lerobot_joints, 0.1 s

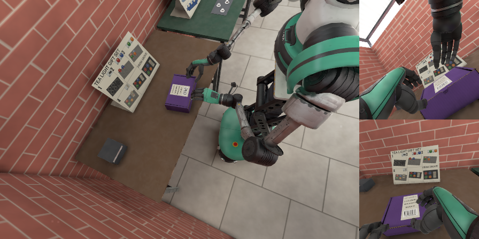R joints 28 40 -69 109 -9 -49 123, 455 -18 975, 29 63 -72, 92 -39 2, 41, tips 15 19 124, 21 75 125, 4 75 125, -12 75 122, -28 77 110. L joints 24 39 -88 102 -66 -73 113, 409 79 945, 76 -3 -65, -64 5 -76, 40, tips 15 -19 125, 21 -75 126, 4 -75 126, -12 -75 122, -27 -77 110. Torso joints 445. Base. Camera 280 541 1784, 21 -33 -92, -96 -23 -14
{"right_j1.pos": 28.3, "right_j2.pos": 39.9, "right_j3.pos": -68.6, "right_j4.pos": 108.8, "right_j5.pos": -8.8, "right_j6.pos": -48.9, "right_j7.pos": 123.0, "right_grip.pos": 42, "right_thumb_x.pos": 14.9, "right_thumb_y.pos": 19.0, "right_thumb_z.pos": 124.3, "right_index_x.pos": 21.1, "right_index_y.pos": 74.6, "right_index_z.pos": 125.5, "right_middle_x.pos": 3.7, "right_middle_y.pos": 74.7, "right_middle_z.pos": 125.2, "right_ring_x.pos": -12.3, "right_ring_y.pos": 74.7, "right_ring_z.pos": 121.7, "right_little_x.pos": -28.1, "right_little_y.pos": 76.7, "right_little_z.pos": 109.7, "left_j1.pos": 24.0, "left_j2.pos": 39.0, "left_j3.pos": -87.8, "left_j4.pos": 101.6, "left_j5.pos": -66.1, "left_j6.pos": -73.2, "left_j7.pos": 113.1, "left_grip.pos": 42, "left_thumb_x.pos": 14.6, "left_thumb_y.pos": -19.3, "left_thumb_z.pos": 124.5, "left_index_x.pos": 21.2, "left_index_y.pos": -74.5, "left_index_z.pos": 125.5, "left_middle_x.pos": 4.1, "left_middle_y.pos": -75.0, "left_middle_z.pos": 125.6, "left_ring_x.pos": -12.4, "left_ring_y.pos": -75.1, "left_ring_z.pos": 121.9, "left_little_x.pos": -27.0, "left_little_y.pos": -76.9, "left_little_z.pos": 109.6, "t1.pos": 444.5, "forward.pos": 0.0, "left.pos": 0.0, "turn_left.pos": 0.0}

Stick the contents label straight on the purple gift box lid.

{"right_j1.pos": 21.7, "right_j2.pos": 43.9, "right_j3.pos": -63.8, "right_j4.pos": 114.6, "right_j5.pos": -15.5, "right_j6.pos": -54.0, "right_j7.pos": 131.2, "right_grip.pos": 42, "right_thumb_x.pos": 15.1, "right_thumb_y.pos": 18.9, "right_thumb_z.pos": 124.3, "right_index_x.pos": 21.0, "right_index_y.pos": 74.8, "right_index_z.pos": 125.5, "right_middle_x.pos": 3.8, "right_middle_y.pos": 74.9, "right_middle_z.pos": 125.2, "right_ring_x.pos": -12.3, "right_ring_y.pos": 74.6, "right_ring_z.pos": 121.7, "right_little_x.pos": -27.6, "right_little_y.pos": 76.6, "right_little_z.pos": 109.6, "left_j1.pos": 26.5, "left_j2.pos": 50.6, "left_j3.pos": -87.2, "left_j4.pos": 108.7, "left_j5.pos": -66.9, "left_j6.pos": -65.4, "left_j7.pos": 117.3, "left_grip.pos": 42, "left_thumb_x.pos": 14.7, "left_thumb_y.pos": -19.2, "left_thumb_z.pos": 124.5, "left_index_x.pos": 21.2, "left_index_y.pos": -74.6, "left_index_z.pos": 125.5, "left_middle_x.pos": 4.0, "left_middle_y.pos": -75.1, "left_middle_z.pos": 125.9, "left_ring_x.pos": -12.4, "left_ring_y.pos": -75.2, "left_ring_z.pos": 121.8, "left_little_x.pos": -27.0, "left_little_y.pos": -77.1, "left_little_z.pos": 109.6, "t1.pos": 444.6, "forward.pos": 0.0, "left.pos": -0.1, "turn_left.pos": 0.0}
